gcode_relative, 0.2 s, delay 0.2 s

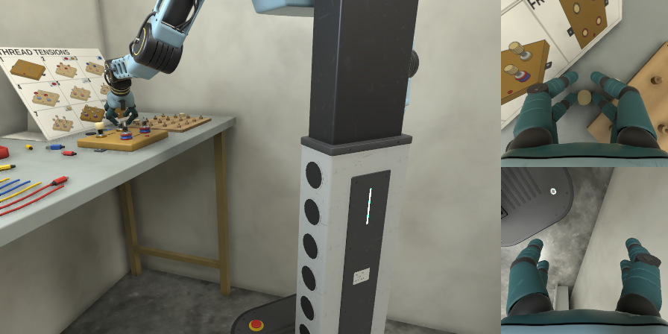R 134 -260 528, 22 -1 -98, 88 -42 20, 112, tips 19 -66 131, 19 66 131, -19 66 131, -19 -66 131. L 619 411 870, 64 1 -77, 1 -100 0, 16, tips 19 16 131, 19 -17 131, -19 -19 131, -19 19 132. Base. Camera -653 503 1076, 86 -40 -31, -42 -91 -1

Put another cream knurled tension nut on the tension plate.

T2 G91 G1 X-0.1 Y-0.7 Z5.6 A0.0 B0.0 C0.0 S14.7
T2 M100 (thumb) 0.0 3.5 1.0
T2 M100 (index) 0.0 -3.6 1.9
T2 M100 (middle) 0.0 -1.3 2.1
T2 M100 (ring) 0.0 1.9 2.1
